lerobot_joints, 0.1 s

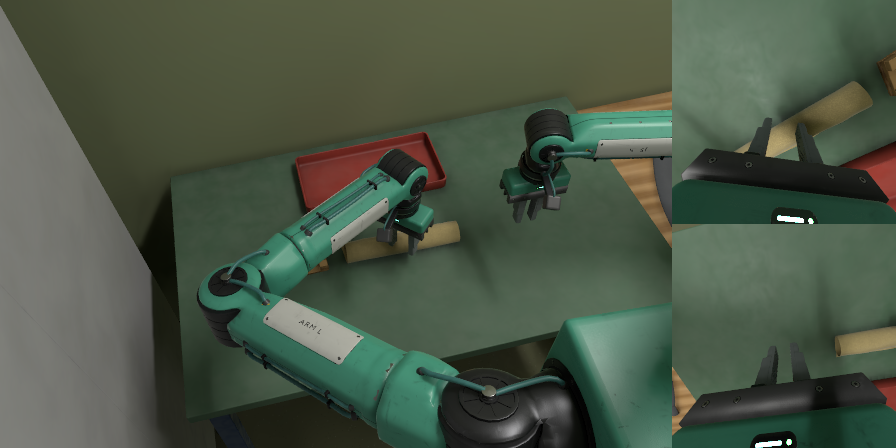R joints 84 19 -91 97 -96 87 -105, 551 -4 104, 0 1 -100, -5 100 1, 19. L joints 71 47 -82 103 77 -86 13, 566 232 46, -1 -3 -100, 67 74 -3, 36. Torso joints 673. Base. Camera -129 402 1050, 61 -3 -79, -14 -99 -7
{"right_j1.pos": 84.0, "right_j2.pos": 19.3, "right_j3.pos": -91.4, "right_j4.pos": 96.9, "right_j5.pos": -95.7, "right_j6.pos": 86.9, "right_j7.pos": -105.2, "right_grip.pos": 17, "left_j1.pos": 70.8, "left_j2.pos": 47.4, "left_j3.pos": -82.1, "left_j4.pos": 103.2, "left_j5.pos": 77.4, "left_j6.pos": -85.6, "left_j7.pos": 13.2, "left_grip.pos": 32, "t1.pos": 672.7, "forward.pos": 0.0, "left.pos": 0.0, "turn_left.pos": 0.0}

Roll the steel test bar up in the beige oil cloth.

{"right_j1.pos": 84.0, "right_j2.pos": 19.3, "right_j3.pos": -91.4, "right_j4.pos": 96.7, "right_j5.pos": -95.7, "right_j6.pos": 86.9, "right_j7.pos": -105.3, "right_grip.pos": 17, "left_j1.pos": 71.4, "left_j2.pos": 44.8, "left_j3.pos": -82.4, "left_j4.pos": 97.1, "left_j5.pos": 78.4, "left_j6.pos": -85.3, "left_j7.pos": 9.1, "left_grip.pos": 32, "t1.pos": 672.6, "forward.pos": 0.1, "left.pos": 0.0, "turn_left.pos": 0.0}
